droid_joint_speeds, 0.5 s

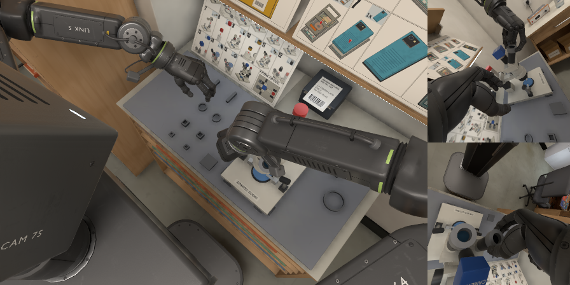R joints 105 22 -112 127 82 -52 -49, 368 11 274, 61 0 -79, -68 51 -53, 30, tips 12 16 104, 19 58 105, 5 59 104, -8 36 47, -18 35 43. L joints 90 81 -108 126 -68 29 137, 402 190 270, 10 -24 -97, -37 89 -26, 38, tips 13 -14 104, 19 -65 105, 5 -65 105, -9 -34 55, -18 -33 50. Torso joints 847. Base. Camera 144 -141 883, 28 32 -91, 68 -73 -5

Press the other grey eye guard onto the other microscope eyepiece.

[-0.01, -0.01, -0.05, -0.06, 0.00, 0.05, -0.05, 0.81, 0.003, 0.022, -0.014, -0.001, -0.011, -0.003, -0.001, -0.009, -0.005, 0.000, 0.000, 0.000, 0.000, 0.000, 0.000, 0.00, -0.02, 0.00, -0.02, 0.02, 0.00, -0.01, 0.52, 0.000, 0.000, 0.000, 0.000, 0.000, 0.000, 0.000, 0.000, 0.000, 0.000, 0.000, 0.000, 0.000, 0.000, 0.000, 0.000, 0.000, 0.000, 0.000]
